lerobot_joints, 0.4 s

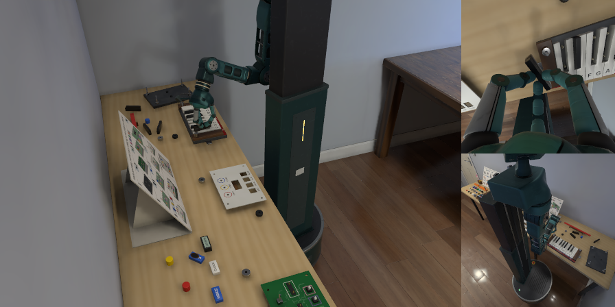R joints -84 -3 120 20 -83 148, 80 324 101, 3 -1 -100, 49 -87 2, 11, tips 0 -14 150, 14 8 152, -10 6 151. Torso joints 756. Base. Camera -1209 957 954, 70 -41 -58, -53 -85 -3
{"j1.pos": -84.4, "j2.pos": -3.4, "j3.pos": 120.1, "j4.pos": 20.1, "j5.pos": -83.0, "j6.pos": 148.2, "grip.pos": 7, "thumb_x.pos": 0.0, "thumb_y.pos": -13.5, "thumb_z.pos": 150.3, "index_x.pos": 13.9, "index_y.pos": 8.0, "index_z.pos": 152.1, "middle_x.pos": -10.3, "middle_y.pos": 6.0, "middle_z.pos": 151.2, "t1.pos": 756.0, "forward.pos": 0.0, "left.pos": 0.0, "turn_left.pos": 0.0}

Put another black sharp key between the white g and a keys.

{"j1.pos": -84.7, "j2.pos": -3.5, "j3.pos": 120.1, "j4.pos": 19.8, "j5.pos": -83.0, "j6.pos": 148.4, "grip.pos": 0, "thumb_x.pos": 0.0, "thumb_y.pos": -9.9, "thumb_z.pos": 148.6, "index_x.pos": 3.0, "index_y.pos": 2.1, "index_z.pos": 146.9, "middle_x.pos": -2.6, "middle_y.pos": 1.1, "middle_z.pos": 147.0, "t1.pos": 756.0, "forward.pos": 50.4, "left.pos": -4.3, "turn_left.pos": -9.8}
